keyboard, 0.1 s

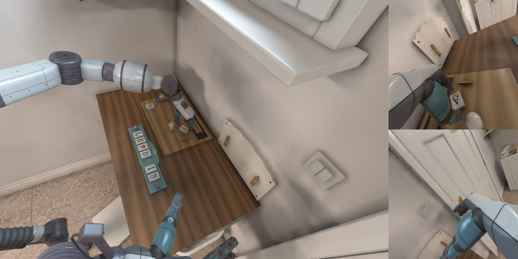R 55 432 92, 53 40 75, 78 10 -61, 119, tips 21 -14 152, 30 130 154, 6 130 155. L 12 807 672, -1 100 0, -86 -1 51, 38, tips 21 -18 153, 22 -98 155, 9 -54 92. Base. Camera 855, 7 78 62, 100 -9 0

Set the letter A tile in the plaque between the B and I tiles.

L> f5 s1 x10 thumb 0 -4 0 index 0 4 0
